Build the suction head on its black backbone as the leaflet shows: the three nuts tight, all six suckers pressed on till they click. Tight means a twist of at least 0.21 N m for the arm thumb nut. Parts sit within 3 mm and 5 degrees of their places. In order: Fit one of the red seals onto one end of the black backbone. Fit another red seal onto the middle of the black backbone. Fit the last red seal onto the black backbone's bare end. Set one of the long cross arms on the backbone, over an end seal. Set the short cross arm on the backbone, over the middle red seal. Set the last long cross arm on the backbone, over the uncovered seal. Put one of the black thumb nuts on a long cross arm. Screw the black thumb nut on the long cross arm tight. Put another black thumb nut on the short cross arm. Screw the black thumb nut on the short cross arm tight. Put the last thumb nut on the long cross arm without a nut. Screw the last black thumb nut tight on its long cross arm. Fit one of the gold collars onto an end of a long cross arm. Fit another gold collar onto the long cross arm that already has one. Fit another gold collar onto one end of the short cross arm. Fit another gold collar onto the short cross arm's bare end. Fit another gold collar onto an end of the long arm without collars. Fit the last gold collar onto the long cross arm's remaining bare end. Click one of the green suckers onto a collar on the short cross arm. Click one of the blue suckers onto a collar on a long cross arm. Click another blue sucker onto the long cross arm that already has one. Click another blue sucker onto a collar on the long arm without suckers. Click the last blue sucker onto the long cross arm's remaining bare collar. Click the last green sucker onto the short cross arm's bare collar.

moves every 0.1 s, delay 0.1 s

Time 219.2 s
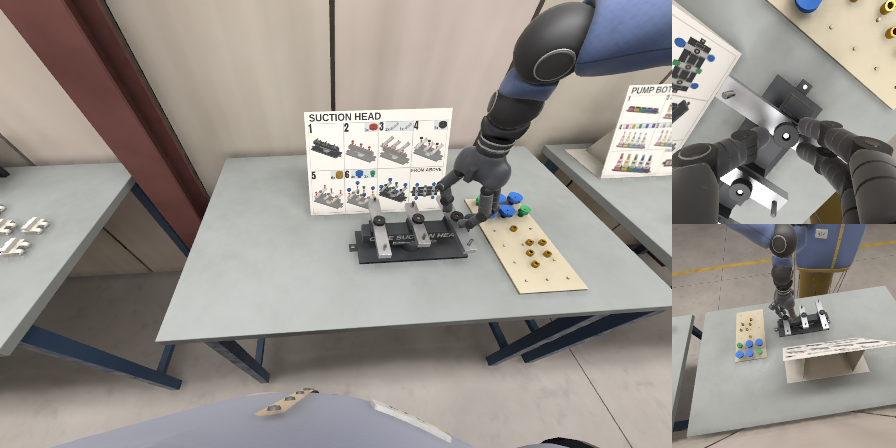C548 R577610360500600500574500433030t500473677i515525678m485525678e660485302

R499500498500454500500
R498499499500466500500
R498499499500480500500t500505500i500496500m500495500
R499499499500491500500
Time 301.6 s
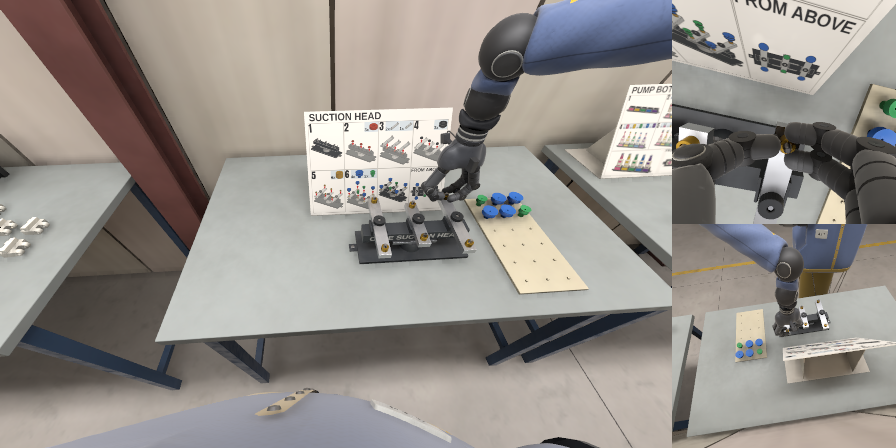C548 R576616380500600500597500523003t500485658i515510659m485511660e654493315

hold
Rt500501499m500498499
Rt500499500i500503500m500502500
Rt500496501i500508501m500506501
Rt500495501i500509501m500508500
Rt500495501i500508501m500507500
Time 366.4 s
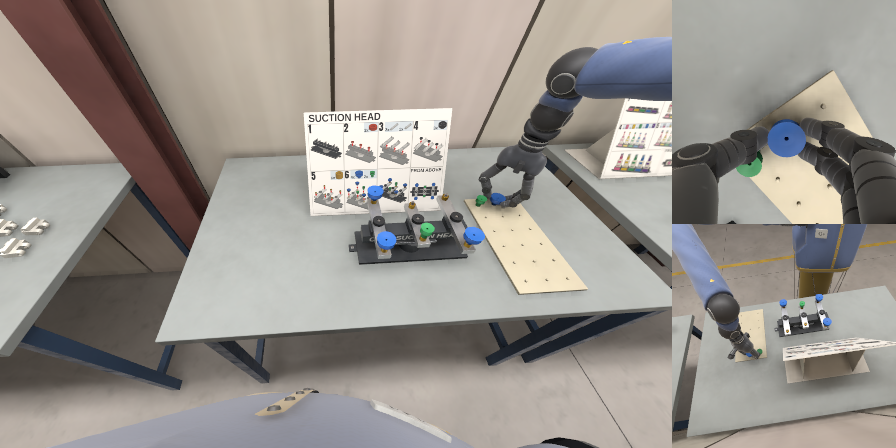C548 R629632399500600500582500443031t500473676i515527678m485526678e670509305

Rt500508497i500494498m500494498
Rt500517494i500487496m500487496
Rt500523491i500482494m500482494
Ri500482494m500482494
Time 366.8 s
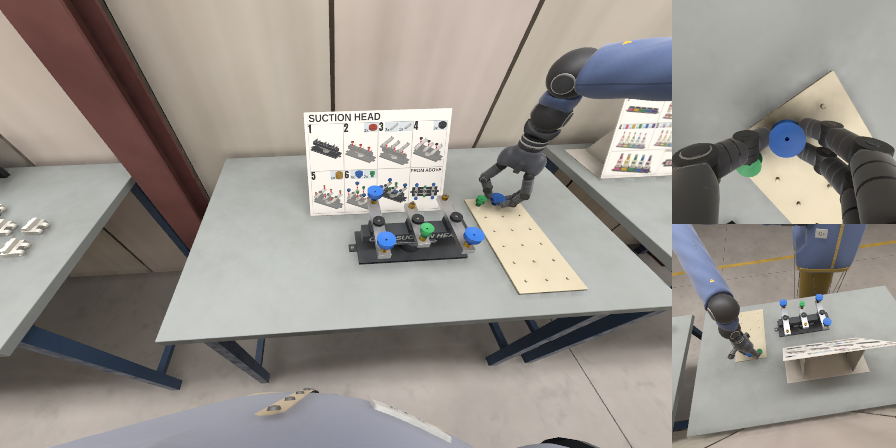C548 R629633399500600500582500443026t500477675i515525677m485524678e670509305

Rt500520492i500481494m500481493
hold
hold
R499493499m500483494
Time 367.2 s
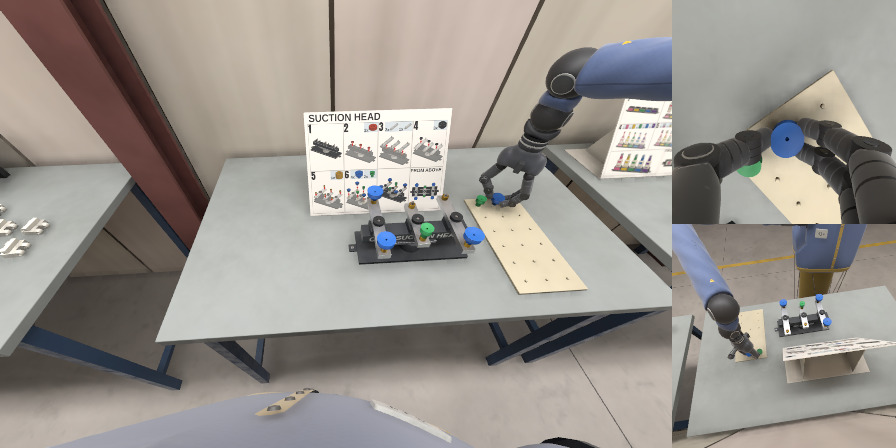C548 R629633399500600500582500443021t500479675i515523677m485522677e669509305

R498488499
R496481499
R492476497t500519492i500483494
R477471491
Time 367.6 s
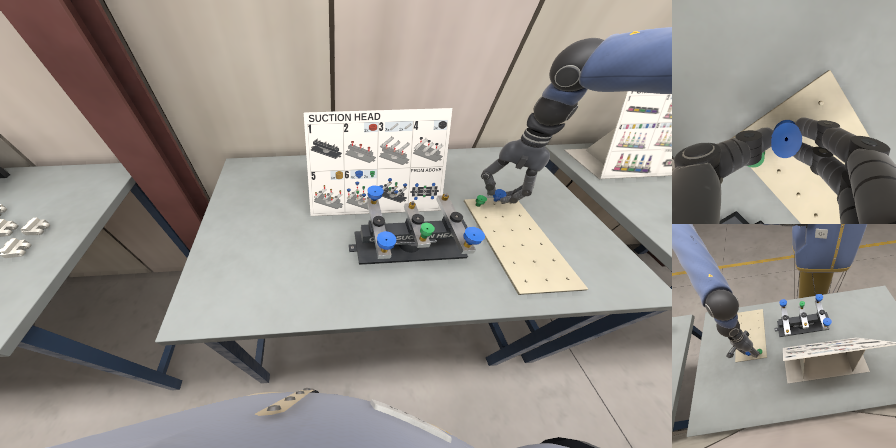C548 R628626399500600500582500443019t500479675i515521677m485520677e669506304

R460468485
R448468482e489482504
R442470481e486481507
R440472480e485482509
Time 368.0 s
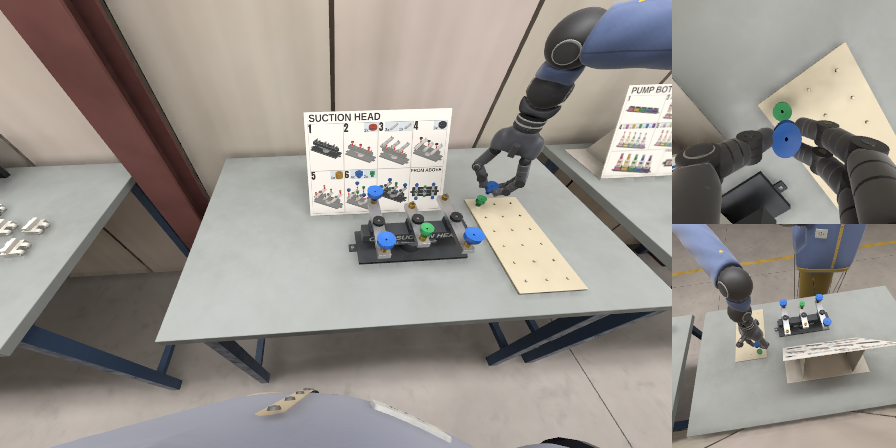C548 R609613392500600501582500443018t500480674i515521677m485519677e666498304

R439473479e484484511
R440474479e483484512
R444477480e479478511
R454485484e478475509
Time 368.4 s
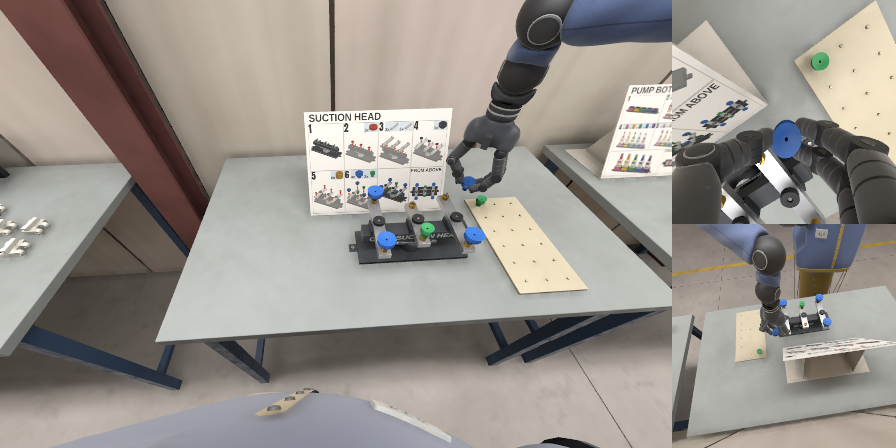C548 R585603383501600501582500443018t500480674i515521677m485519677e658490308

R466493488e483483507
R482498493
hold
hold
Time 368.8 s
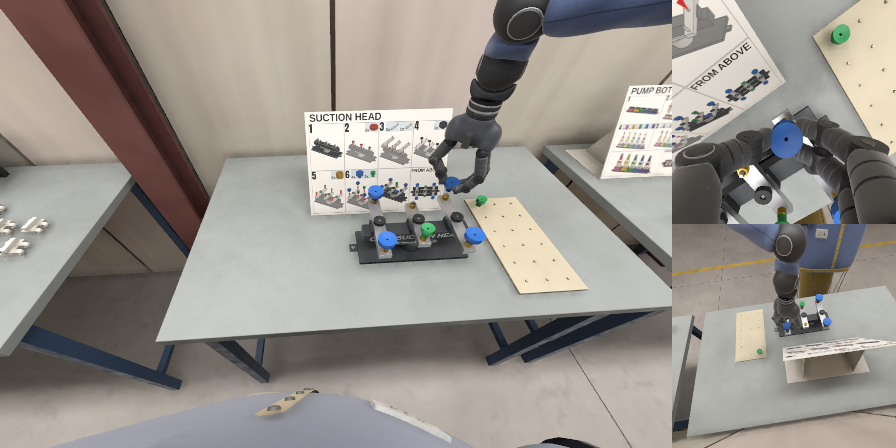C548 R576602380500600500582500443019t500479675i515521677m485520677e653484310

R499499499t500519493i500483494m500484495
R498500498
R498501498
R498502498
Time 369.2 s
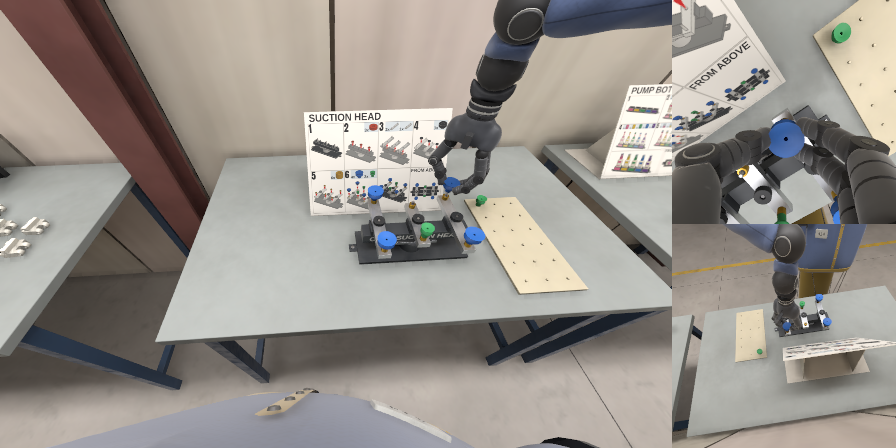C548 R576602380500600500582500443021t500478675i515522678m485521678e653485310

R499503499
R499504499
R499504499
R498504499
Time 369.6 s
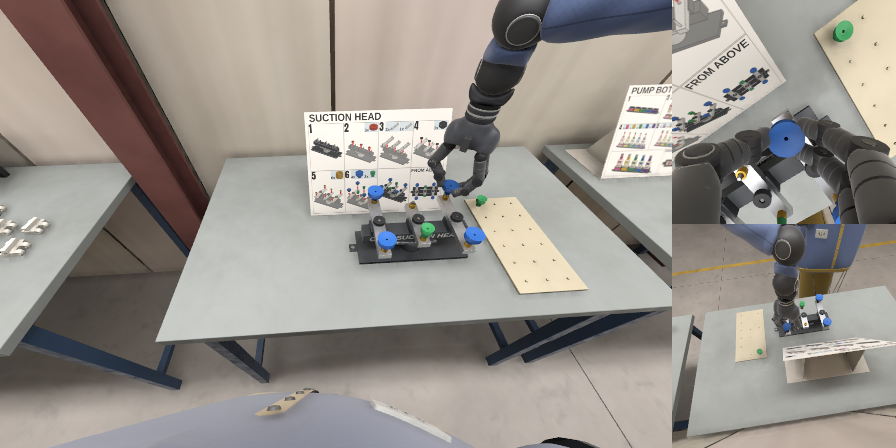C548 R576604380500600500582500443022t500477676i515523678m485521678e653486311

R498504499
R499504499
R499502499
hold
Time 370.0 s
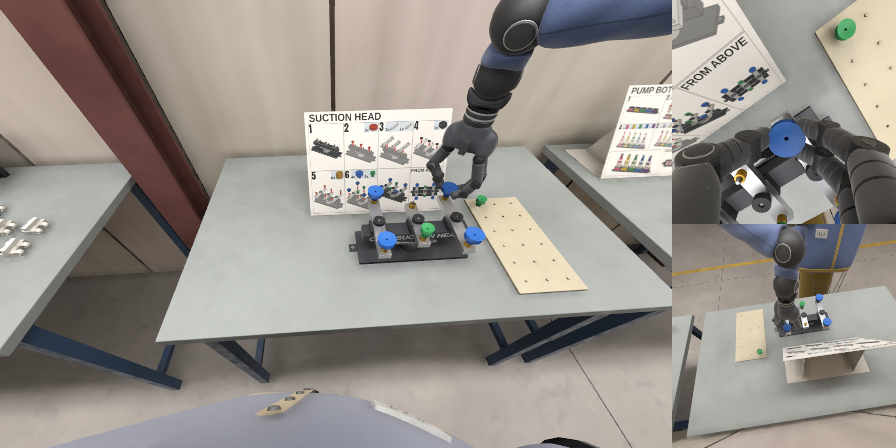C548 R576606380500600500582500443024t500476676i515523678m485522678e653487312

R499502499
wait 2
R499503499
R499505499
R499506499
R499507499t500524490i500482493m500482493
hold
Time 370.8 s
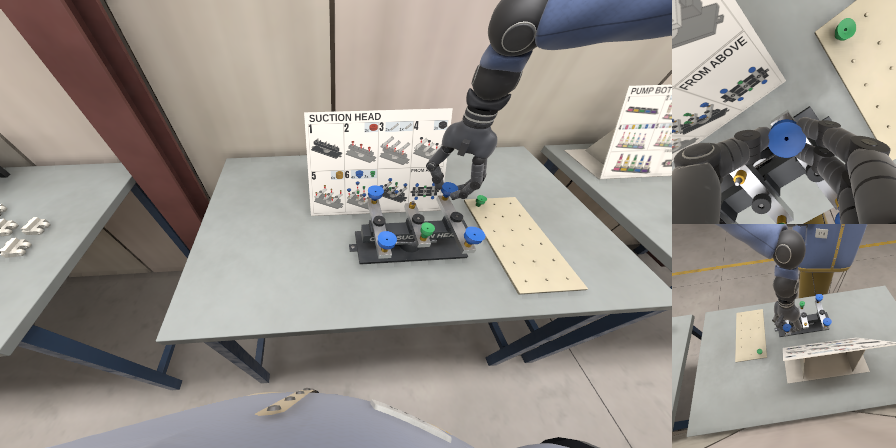C548 R576606380500600500582500443024t500477676i515523677m485522677e653487313

hold
R499504498
R499501498
R499498498
R499496498
hold
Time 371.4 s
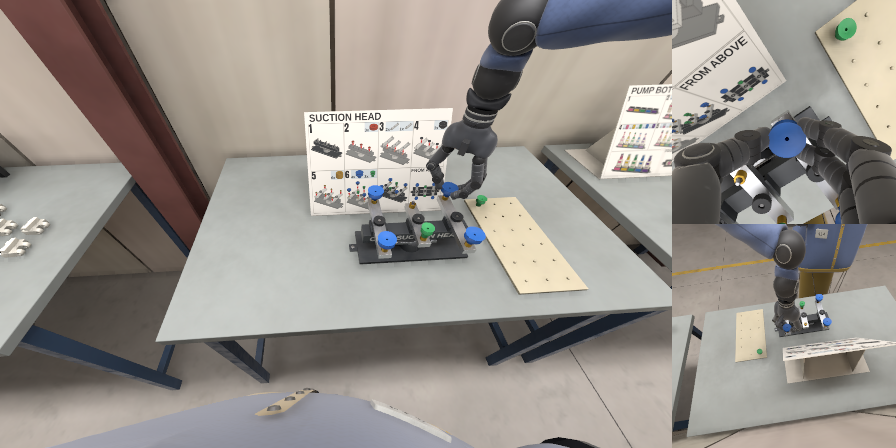C548 R576606380500600499582500443024t500477676i515523677m485522677e653487312

hold
R499498498
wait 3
Rt500514495i500489497m500489497
Rt500502499i500498499m500498499
Rt500499500i500501500m500501500
